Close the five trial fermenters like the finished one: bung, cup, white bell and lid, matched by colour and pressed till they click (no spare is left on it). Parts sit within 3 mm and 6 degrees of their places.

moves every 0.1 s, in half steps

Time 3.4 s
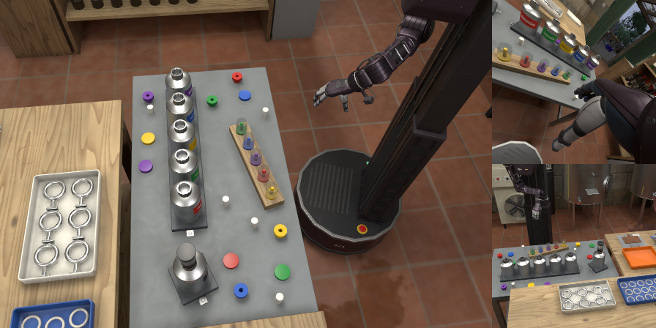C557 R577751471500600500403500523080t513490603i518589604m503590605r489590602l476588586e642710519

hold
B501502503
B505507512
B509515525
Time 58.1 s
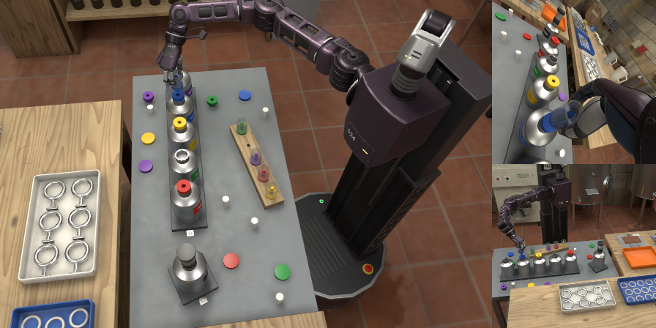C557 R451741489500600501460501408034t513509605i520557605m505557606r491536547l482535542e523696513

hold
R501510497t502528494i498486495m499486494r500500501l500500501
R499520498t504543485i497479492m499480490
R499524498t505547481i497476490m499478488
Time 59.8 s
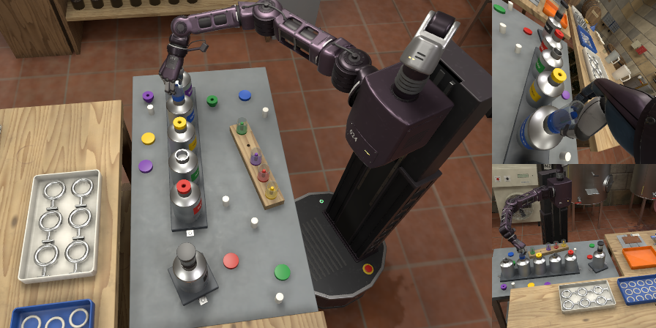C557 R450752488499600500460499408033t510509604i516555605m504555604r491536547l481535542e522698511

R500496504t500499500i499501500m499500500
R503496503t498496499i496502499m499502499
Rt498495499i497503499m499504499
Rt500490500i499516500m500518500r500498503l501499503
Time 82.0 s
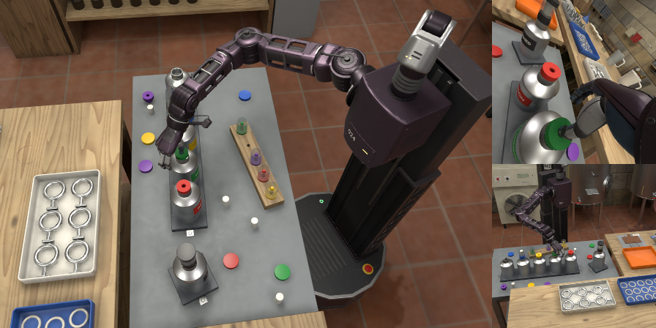C557 R454760424500600500445500417050t512508604i520571606m506571605r492534555l482533550e509710493

R503532501
Rt502500500
R499530503
Rt504501501
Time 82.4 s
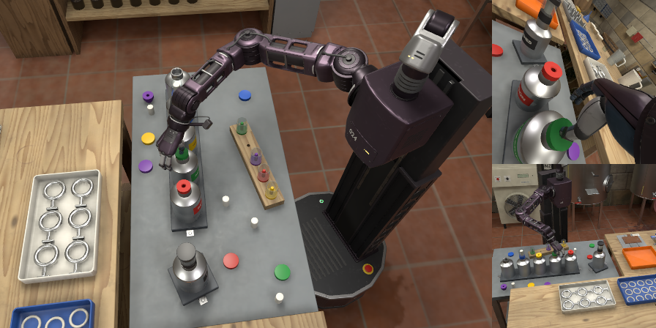C557 R454760423500600501445501417050t511508604i520571606m506571605r492533556l482533550e509710492

hold
R501512502t504493501i500506500m500506500
R501482502t504492501e503486512
R520464500496492502500t504490501
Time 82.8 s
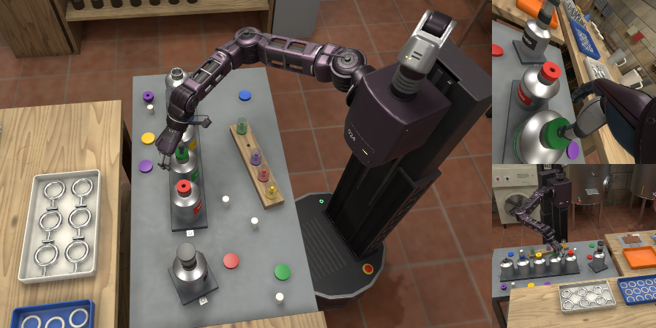C557 R454759424501600501445501416058t514505605i520576606m506576605r492533556l482533550e509709493

R557460495496482502500t503490500
R590472489498472501500t500498500
R602488486500466500500t498502500
R600502487500462500500
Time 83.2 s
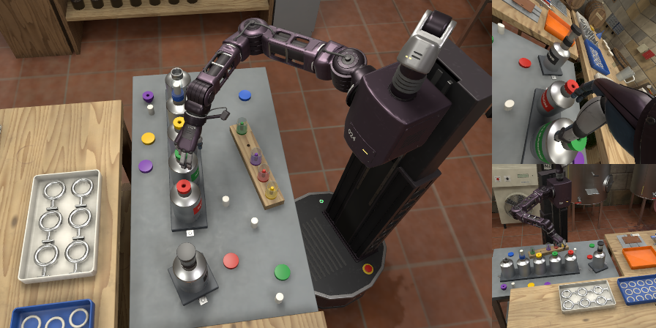C557 R471754422499600500463500407064t514500605i520577606m506576605r492533556l482533550e513707499

R593508488499460498500
R589510487499460498500
R587510488499460498500
R584512490500460500500
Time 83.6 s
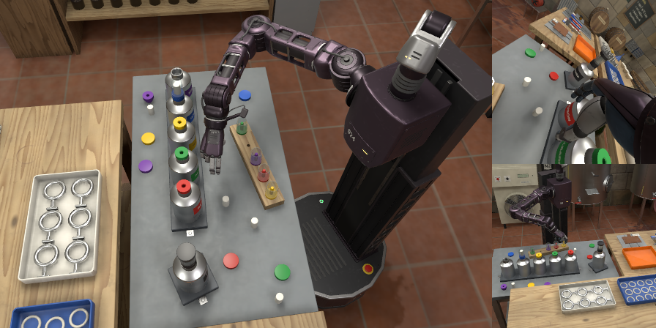C557 R489756420500600500490500400063t513501605i520577606m506576605r492533556l482533550e516707503

R581514489500460500500
R579518490500460500500
R579520490501460497500e499502498
R581522489501460497500
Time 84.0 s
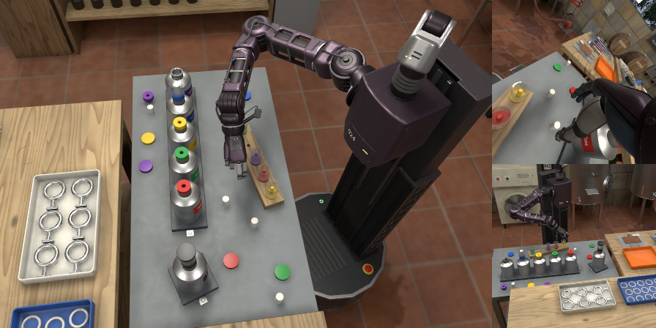C557 R505760419500600500519500402063t513501605i520577606m506576605r492533556l482533550e516708504

R580524487500460500500
R583530488500460500500
R585536489500462500500
R581546489499464498500
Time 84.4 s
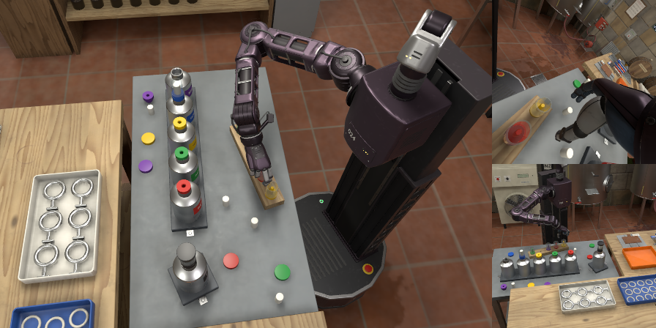C557 R522767417499600500545500411063t513501605i520577606m506576605r492533556l482533550e515711501

R571554491500468500500
R551552492500474500500
R531542495500482500500
R514528498
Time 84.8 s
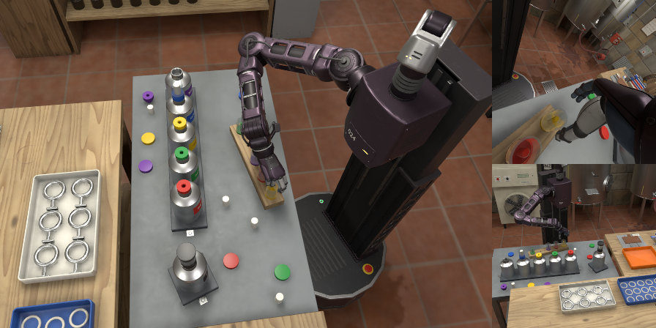C557 R531776415500600500559500419063t513501605i520577606m506576605r492533556l482533550e514718497

R504514500502496499500
R502504499
R501500497500500500500
hold
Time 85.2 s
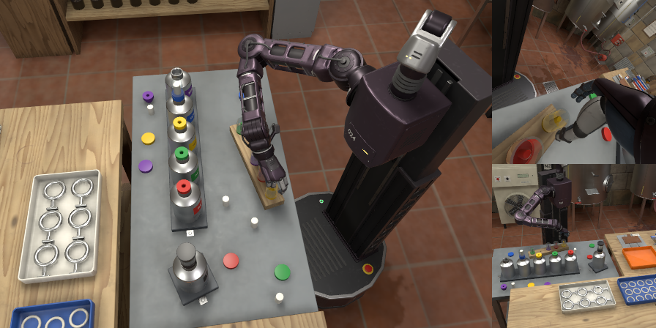C557 R531778415500600500560500420063t513501605i520577606m506576605r492533556l482533550e514719496

hold
R500530500t500503500i500496500m500495500
R499558498
R499562498i500496500m500495500
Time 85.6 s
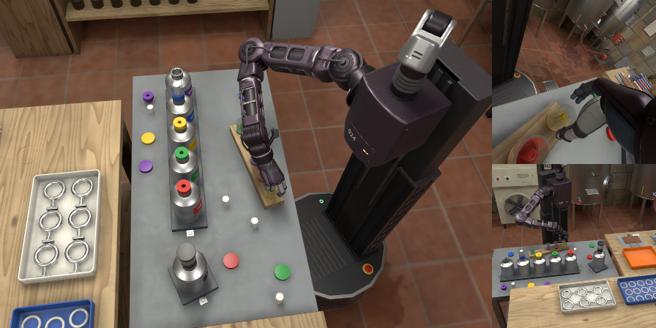C557 R531785415500600500560500420057t513503605i520573606m506572605r492533556l482533550e515721496

R501548497t499503500i500496500m500495500
R502528499i500496500m500495500
Rt500503500i500496500m500495500
Ri500495500m500495500
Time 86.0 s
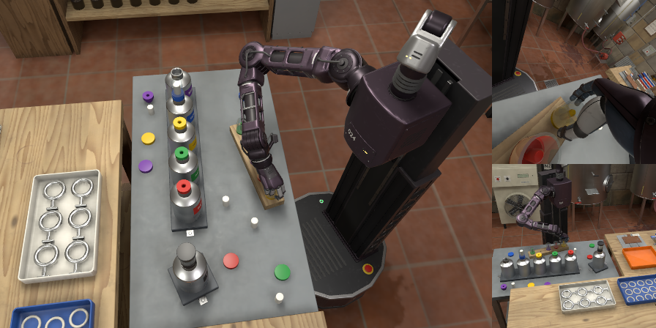C557 R531790416500600500560500420049t513506605i520569606m506566605r492533556l482533550e515725495

Rt500503500i500495500m500495500
Ri500495500m500495500
Rt500503500i500494500m500495500
Rt500503500i500494500m500495500
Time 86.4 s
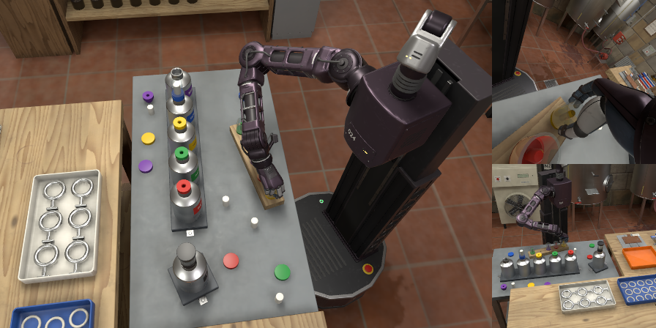C557 R531790416500600500560500420039t513509605i520562606m506561605r492533556l482533550e515724495

Rt500503500i500494500m500495500
Rt500504500i500494500m499500500
Rt500500499i500498500m500499500
Rt500506499i499497499m500496499r500500499
Rt501511499i499495498m500493498r500500498l500500498
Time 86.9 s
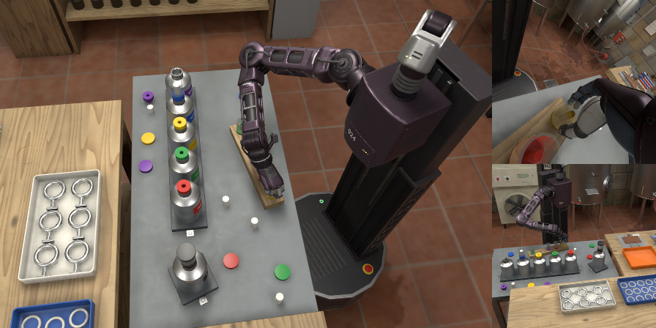C557 R531790415500600500560500420037t513509604i520558606m505559606r492533555l482533550e515724495

Rr500500497
R500500500t501512499i499493499m500493498l501500498
Rr500500498l501501498
Rt500512499r500500498
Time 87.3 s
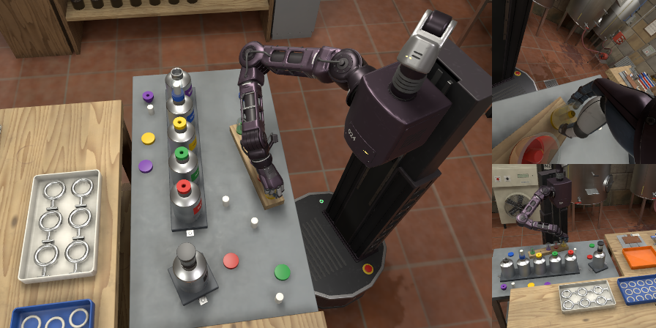C557 R531790416500600500560500420035t513510605i520558606m506558605r492533552l483534547e515724495

Rr500500498l500500498
hold
Rr500500498l500500498
R502484499
R502456499
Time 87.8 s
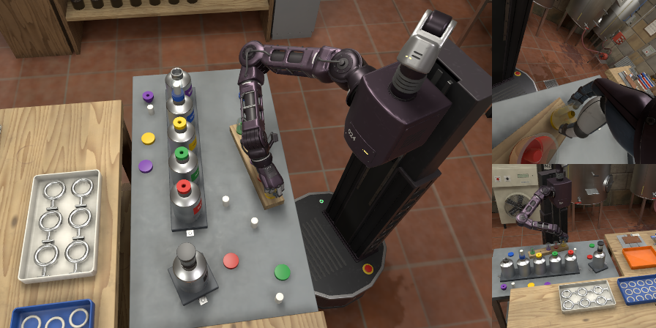C557 R531788416500600500560500420035t513510605i520557606m506558605r492533549l482534545e515724495

R495428503500504500500r500501498l500501498e492458517
R483414510500512500500
R467414520500520500500t501514498m499493498
R450416530502526499500t501516498i499492498m499492498r499501499
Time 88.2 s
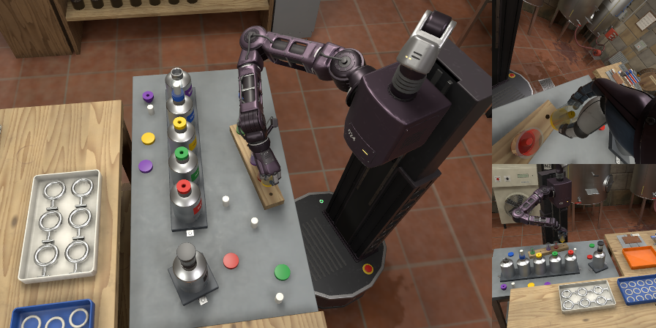C557 R526771419500600500551500414035t513510605i520557606m505558605r492534548l482535543e515715500

R435422537502530499500t501517497m499491497
R426428541500532500500
R420436546500534500500r500501500
R416444548500536500500
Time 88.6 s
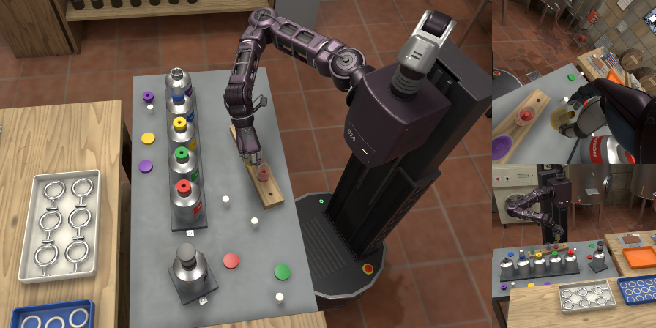C557 R510756428500600500530500405034t513511604i520557606m505558606r491535547l482535543e521705510

R414448548500538500500
R413454549500538500500
R411458550501538502500
R412462552503538501500
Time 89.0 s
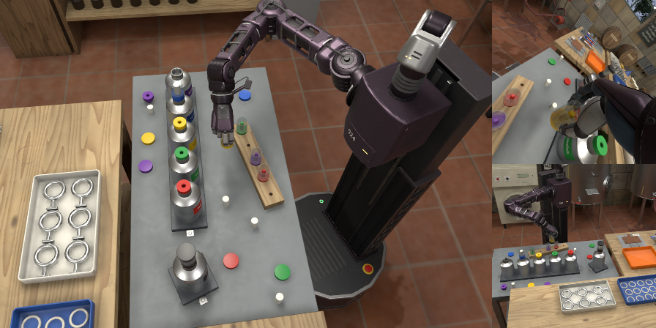C557 R492747438500600500503500400034t513511604i520557606m505558606r492536547l482535543e526700515

R410464553501538502500
R408468554500538500500
R405474553500536500500
R405480553503534501500
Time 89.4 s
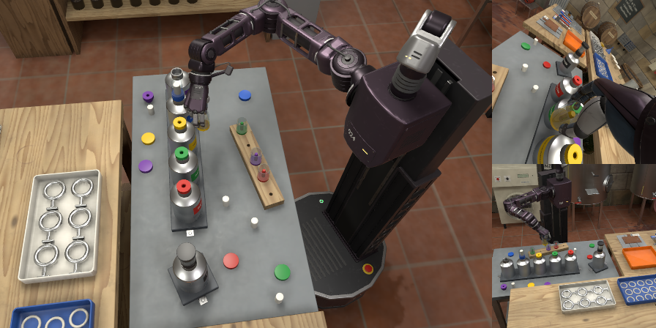C557 R472741450501600499477500403034t513511604i520557606m505558606r492536547l482535543e526699515

R409486551503528501500
R418494547501524502500
R437502536501518502500
R458510524501512502500t500516498
